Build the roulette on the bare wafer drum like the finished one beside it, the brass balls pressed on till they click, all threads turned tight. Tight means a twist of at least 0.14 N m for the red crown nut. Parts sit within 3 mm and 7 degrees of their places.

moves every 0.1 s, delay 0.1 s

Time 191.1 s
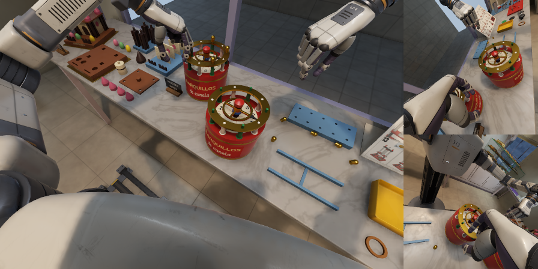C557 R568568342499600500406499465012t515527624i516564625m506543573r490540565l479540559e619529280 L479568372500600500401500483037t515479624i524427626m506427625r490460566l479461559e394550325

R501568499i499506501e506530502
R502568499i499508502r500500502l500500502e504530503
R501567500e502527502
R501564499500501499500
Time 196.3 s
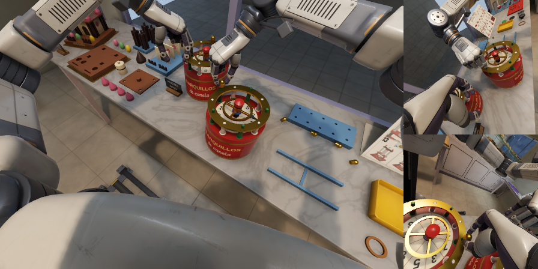C557 R514580358500600500406500466006t515531624i516560625m506545563r490543556l478542551e585533306 L479568372500600500401500483037t515479624i524427626m506427625r490460566l479461559e394550325

R500506500
R501506500
R500500500
hold
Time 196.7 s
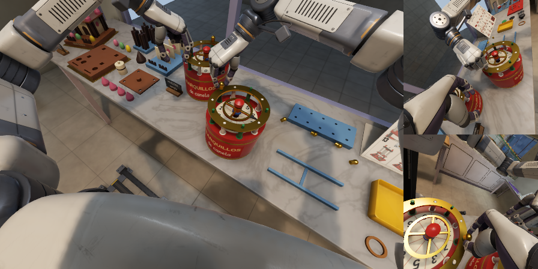C557 R514582358500600500406500466006t515531624i516559625m506545563r490543556l478542551e585535306 L479568372500600500401500483037t515479624i524427626m506427625r490460566l479461559e394550325

hold
hold
hold
hold
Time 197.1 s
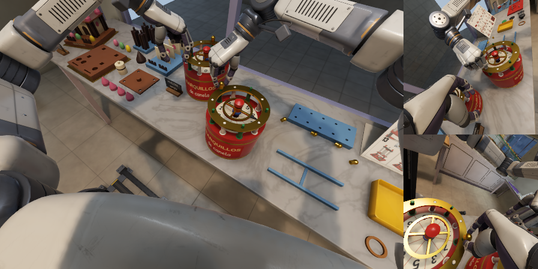C557 R514581358500600500406500466006t515531624i516559625m506545563r490543556l478542551e585534306 L479568372500600500401500483037t515479624i524427626m506427625r490460566l479461559e394550325

R500499500
R501497499
R501494499
hold
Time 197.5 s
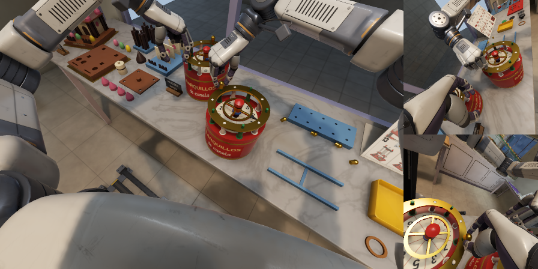C557 R514581358500600500406500466006t515531624i516559625m506545563r490543556l478542551e585534306 L479568372500600500401500483037t515479624i524427626m506427625r490460566l479461559e394550325

hold
hold
hold
R500500500502500500500i502489497
R501501499504500500500
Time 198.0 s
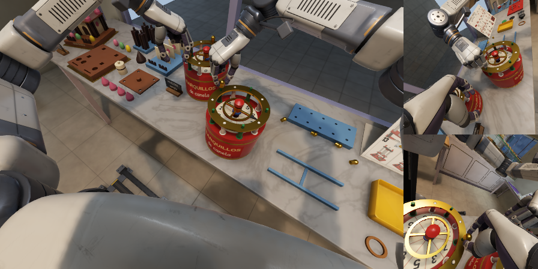C557 R514580358500600501406500466006t515531624i516560625m506545563r490543556l478542551e586534306 L479568372500600500401500483037t515479624i524427626m506427625r490460566l479461559e394550325

R501501499
R500502500
hold
R500503500
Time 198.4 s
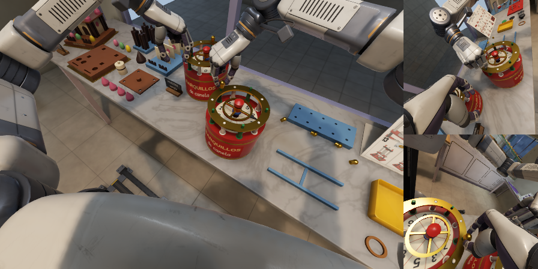C557 R514581358500600503406501466006t515531624i516560626m506545563r490543556l478542551e587534305 L479568372500600500401500483037t515479624i524427626m506427625r490460566l479461559e394550325

R500503500
R500503500
R500503500
R500505500
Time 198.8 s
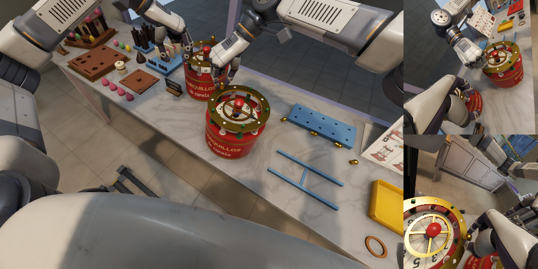C557 R514582358500600503406501466006t515531624i516560626m506545563r490543556l478542551e587534305 L479568372500600500401500483037t515479624i524427626m506427625r490460566l479461559e394550325

R500506500
hold
hold
hold
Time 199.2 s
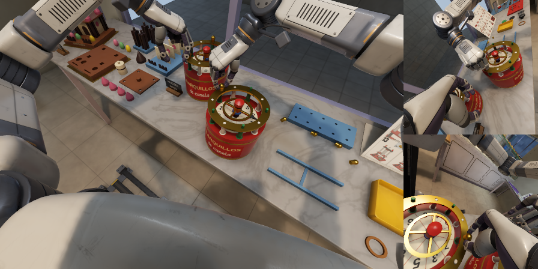C557 R514583358500600503406501466006t515531624i516560626m506545563r490543556l478542551e587535305 L479568372500600500401500483037t515479624i524427626m506427625r490460566l479461559e394550325

R500499500t501508498i501493498
R500498500t500502500i500498500
Rt500498500i500501500
R501496500t500499500
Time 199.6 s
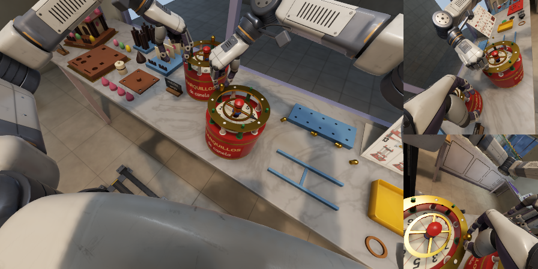C557 R514583358500600503406501466008t515530625i516561626m506545563r490543556l478542551e587535305 L479568372500600500401500483037t515479624i524427626m506427625r490460566l479461559e394550325

R505487500499503500500t500498499i500502499
R513480502498508499500t500496500i499504500e508487494
R534484505495519499500t500494500i499508499m500498503r500498504l501499504e524486485
R555493508491531499500t500497500i499506499m500499503r500499504l500499503e538491477
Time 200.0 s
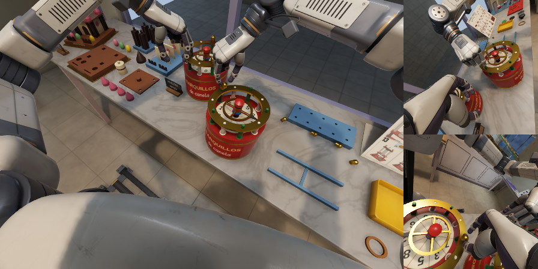C557 R521577359501600500402501478014t515526624i515565626m506545564r490542557l478541551e592531303 L479568372500600500401500483037t515479624i524427626m506427625r490460566l479461559e395550325

R570500509489537501500t500499500i500503500m500499507r500498507l501498506e546498472
R572501509490537501500t500501500m500501505l500499503e543499470
R572501509491535502500t500501500m500500504r500500503l500500503e538500471
R571502509492533503500i500499500m500500502r500500502l500500502e534502471
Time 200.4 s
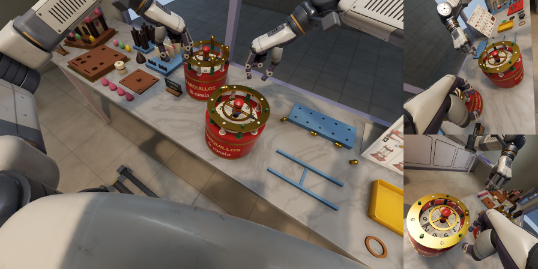C557 R545577361497599488403500524016t515525624i515569626m506544570r490541563l478540556e605530294 L479568372500600500401500483037t515479624i524427626m506427625r490460566l479461559e394550325

R571511509492532504500m500500502r500500502e530506472
R568523508493531504500m500500502e526511475
R559538507494528504500m500500502r500500502l501500501e522520479
R551549506495525504500m500500502e518524482
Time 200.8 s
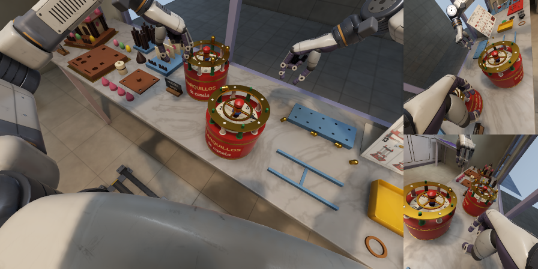C557 R576585365482596481426499568016t515525624i515569626m506543572r490541565l478540558e620535280 L479568372500600500401500483037t515479624i524427626m506427625r490460566l479461559e394550325

R542558504496523505500m500500502e514526487
R538561504497521505500l500500501
R534560503497520504500
R529557502497518503500
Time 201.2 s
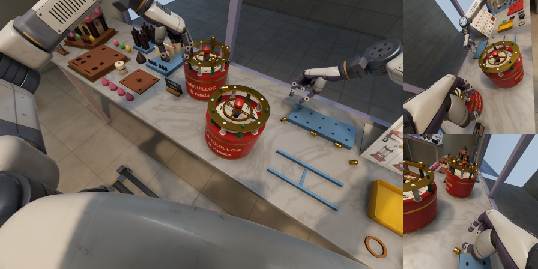C557 R591607366471594483447499585015t515525624i515568626m506543574r490541566l479540559e624544277 L479568372500600500401500483037t515479624i524427626m506427625r490460566l479461559e394550325

R515545499498512502500
R500531496500506501500e502512497
R494515497
hold
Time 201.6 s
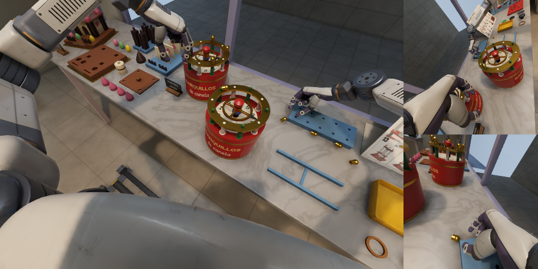C557 R595623366465593485461500592015t515525624i515568626m506543574r490541566l479540560e625553274 L479567372500600500401500483037t515479624i524427626m506427625r490460566l479461559e394550325

hold
hold
R492508497500499500500
R485517494
R484522493
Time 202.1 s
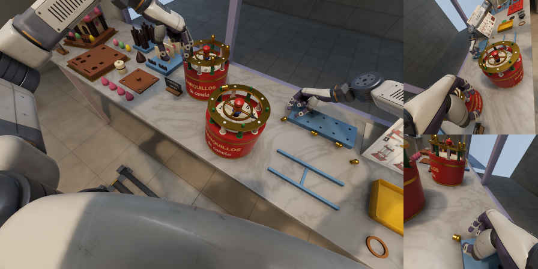C557 R593625365466593485460500592015t515525624i515568626m506543574r490541566l479540560e625554274 L479567372500600500401500483037t515479624i524427626m506427625r490460566l479461559e394550325

R489520495t500504500i500494500
R494512498
Rt500504500i500494500
Rt500504500i501493500
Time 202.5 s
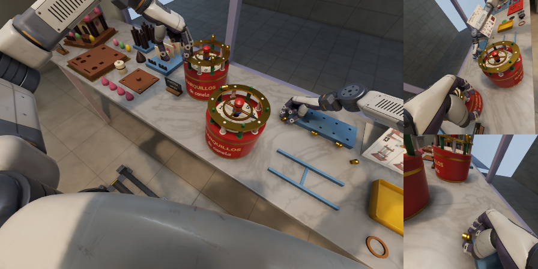C557 R589631363466593485460500592010t515528624i515564626m506543574r490541566l479540560e625557274 L479567372500600500401500483037t515479624i524427626m506427625r490460566l479461559e394550325

Rt500504500i501493500
Rt499500500i500497499
Rt500505499i500494498m500500499r500500499l500500499
Rt500509497i501490496m500500497r500500497l500500497
